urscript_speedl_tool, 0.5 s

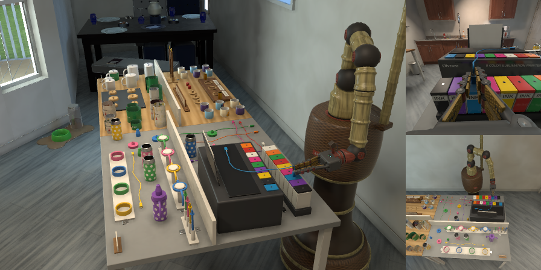R 398 945 1459, -96 17 -23, -24 -2 97, 11. Base. Camera 1102, -1 47 89, 100 1 0

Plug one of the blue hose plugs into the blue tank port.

speedl(in_tool([-0.004, 0.002, -0.003, -0.01, -0.02, -0.01]), a=5)
rq_move(208)
set_base([0.000, 0.000, 0.000])
